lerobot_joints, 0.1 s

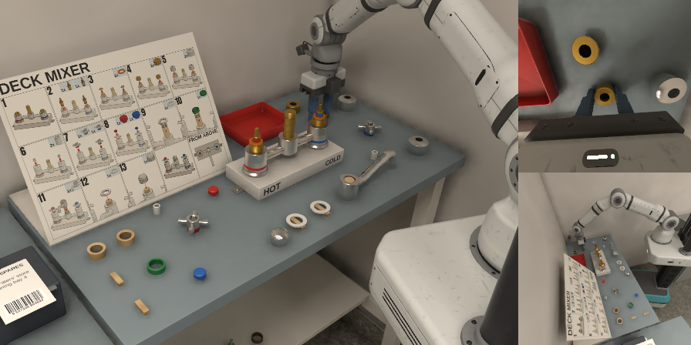R joints -4 62 68 0 51 -19, 737 53 14, -1 0 -100, 39 -92 0, 36. Torso joints 521. Camera -453 610 725, 78 -27 -57, -29 -95 4
{"j1.pos": -4.5, "j2.pos": 62.2, "j3.pos": 67.5, "j4.pos": 0.1, "j5.pos": 50.6, "j6.pos": -18.7, "grip.pos": 33, "t1.pos": 521.4}

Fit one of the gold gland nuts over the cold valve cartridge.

{"j1.pos": -4.7, "j2.pos": 60.3, "j3.pos": 69.2, "j4.pos": 0.1, "j5.pos": 50.8, "j6.pos": -21.5, "grip.pos": 28, "t1.pos": 521.5}
